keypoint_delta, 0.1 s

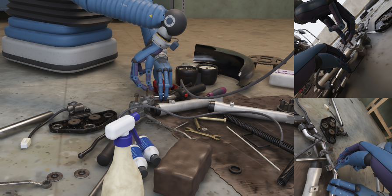R 10 348 1000, 8 100 1, -100 8 5, 8, tips 15 28 145, 23 50 141, 6 52 142, -10 36 58. L 67 408 1052, 8 90 -43, -18 44 88, 19, tips 14 -26 145, 23 -60 143, 7 -58 142, -9 -36 58. Camera 442, 1 37 93, 100 -3 0

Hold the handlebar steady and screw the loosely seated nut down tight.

R501501499503500514495501499t499501500i500501500m500501500r500500500 L498501499502494487497507512t501473497i498517493m499512495r500501500
